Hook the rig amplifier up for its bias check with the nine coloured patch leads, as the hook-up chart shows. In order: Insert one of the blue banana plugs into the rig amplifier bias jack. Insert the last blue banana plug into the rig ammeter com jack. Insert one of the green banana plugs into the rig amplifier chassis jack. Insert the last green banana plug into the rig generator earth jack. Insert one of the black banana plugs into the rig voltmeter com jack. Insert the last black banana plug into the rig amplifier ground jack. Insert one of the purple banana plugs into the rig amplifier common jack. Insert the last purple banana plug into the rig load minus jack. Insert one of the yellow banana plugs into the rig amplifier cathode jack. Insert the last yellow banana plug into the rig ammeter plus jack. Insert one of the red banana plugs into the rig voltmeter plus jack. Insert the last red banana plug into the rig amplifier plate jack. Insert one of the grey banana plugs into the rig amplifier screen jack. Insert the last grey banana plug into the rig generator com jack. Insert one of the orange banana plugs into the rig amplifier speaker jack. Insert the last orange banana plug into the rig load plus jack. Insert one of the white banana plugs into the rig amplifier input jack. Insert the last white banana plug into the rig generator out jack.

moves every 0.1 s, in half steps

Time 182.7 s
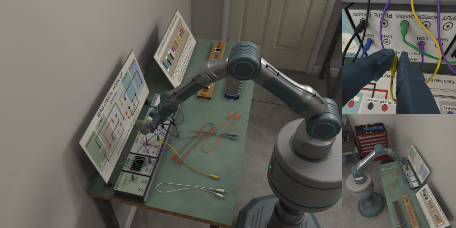C548 R461809506462591519448497415010e556686480

R506542513
R506532527
R505510534500502502500
R505496532501504504500
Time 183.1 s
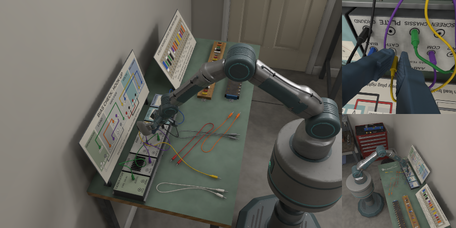C548 R462814512462591519448496415010e554690483

R503490518501502504500
R503494508
hold
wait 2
R502502500
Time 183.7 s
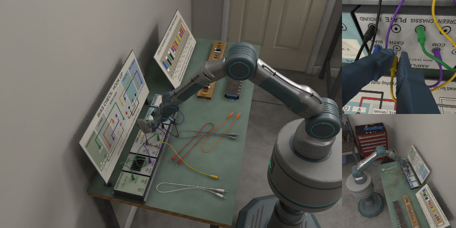C548 R462814513461590520448496415010e554689484

R500506500
R500510500
R502510500
R502512500
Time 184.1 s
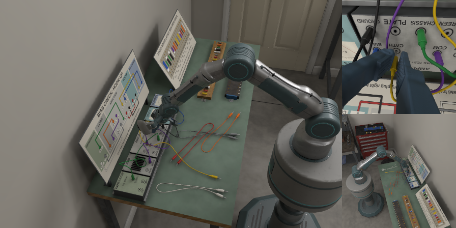C548 R461816513461590520447496415010e553691484

R502514500
R502518500
R502522500
R502526502497500496500
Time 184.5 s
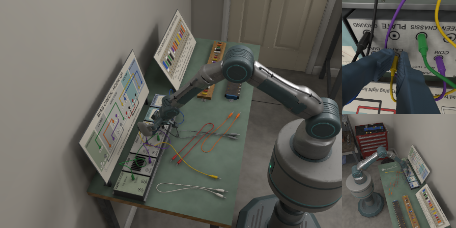C548 R461819513461590520447496415009e552693485

R502524500495500493500
R504524499495500493500
R504518499
R506506499
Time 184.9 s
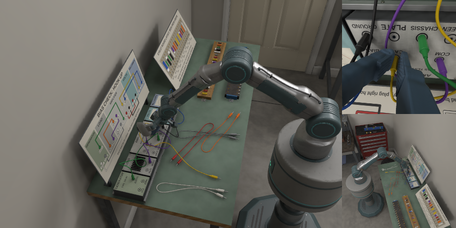C548 R461820513464591518447496415009e551694485

R506498497
R506494497
hold
hold
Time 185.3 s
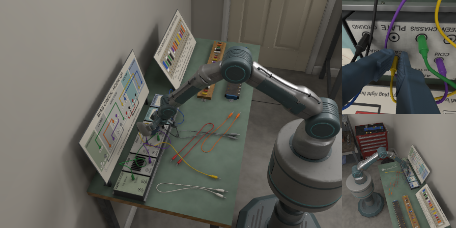C548 R461820513464592518447496415010e551694485

hold
R504494499500500500510
R504494499500500500506
hold
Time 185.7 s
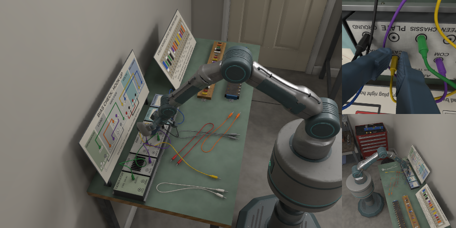C548 R462820513464592518447496415014e551694485

R502496500
R504488499
R509468495
R517440489
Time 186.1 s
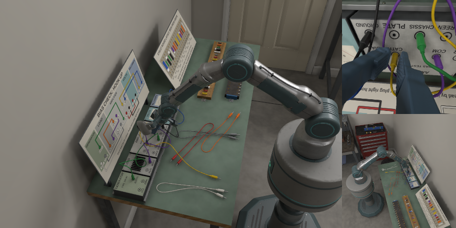C548 R462816512464592518447496415016e553692485

R526418484500500498500
R535404480499500492508
R549402474496500484500
R561420460492498477500
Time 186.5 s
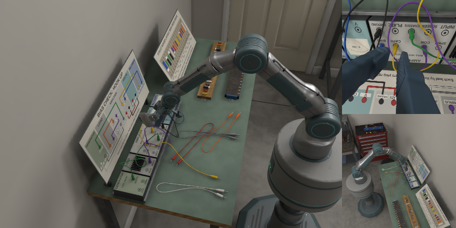C548 R470798508470594516447498415023e562679481

R574448444491496471500
R581480433489494465500
R578502431486492462500
R575514434484492462500
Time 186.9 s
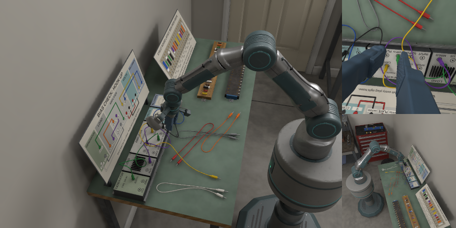C548 R485794495492599508451503413024e567673477

R571516436484492462500
R571516436484492464500
R569516437482490464500
R568518439482490464500
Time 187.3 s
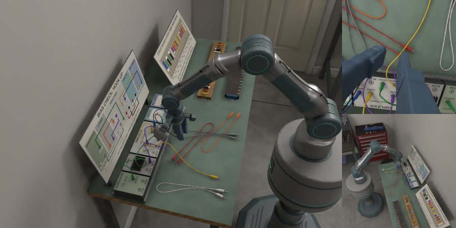C548 R499797483515599498458504409024e565675474

R566518443482490462500
R564516444480492463500
R562516444480492465500
R561516446481492467500
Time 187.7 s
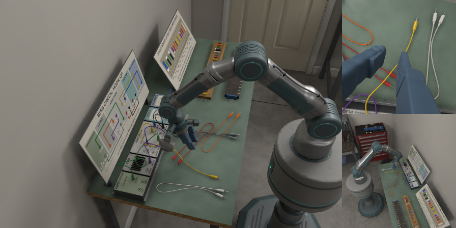C548 R509800473536592489464503407024e560680472

R561516448480492465500
R557514451480492465508
R555516453478492465500
R554518453479494467500
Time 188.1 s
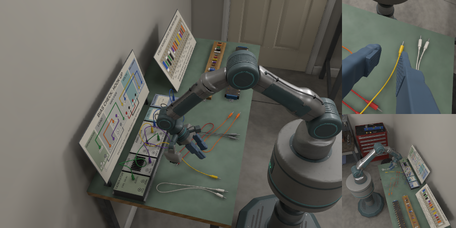C548 R521804463558579480470499405031e553688470

R552522456481494467500
R547530460481494467500
R539540466480496465500
R531552477479500467500
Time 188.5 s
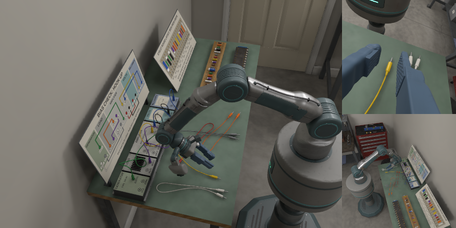C548 R530812454577557473472492404032e545700469

R521562489477504469500
R512562498480504475500
R508556501487504484500
R506536497495502493500
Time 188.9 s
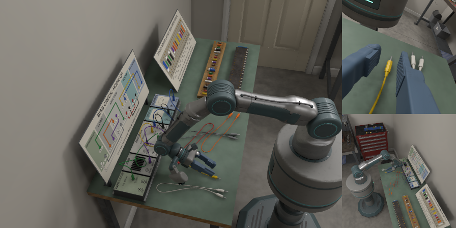C548 R532823453584542465469486406032e537721471

R506516499498502498500
hold
hold
hold
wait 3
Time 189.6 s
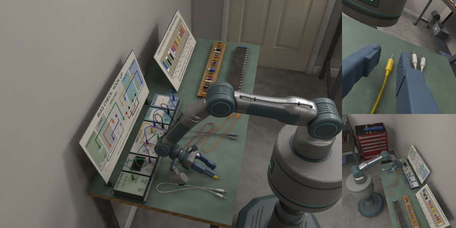C548 R533825452584541464468485407032e536723472

R500498502
hold
hold
hold
R508504501500502500487
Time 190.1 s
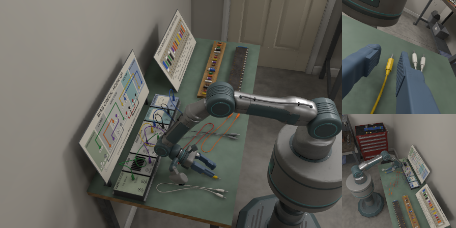C548 R532825453584541464468485407032e536724472

R512512500500506500486
R512520500
R510520498
R506516501
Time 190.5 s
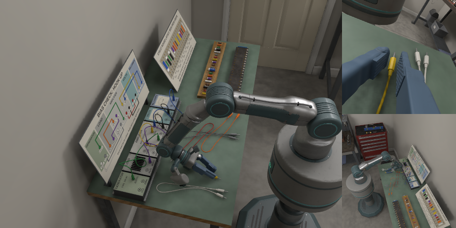C548 R534829452583540462465485407018e536725473

R505510503500500500497
R505506503
R504504501
R504502501
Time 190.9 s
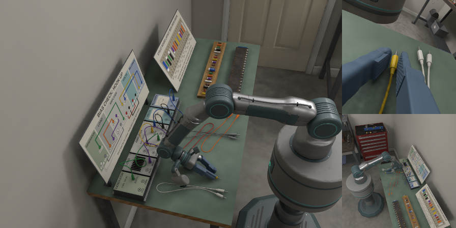C548 R534830453583540462465486407014e536727473

R504502501500500500485
hold
hold
hold
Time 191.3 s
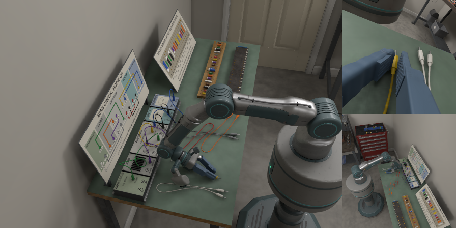C548 R534831453584540462465486407009e536727473

hold
hold
R502476502499502504500
R501448506498502510500
R498416516497506523500
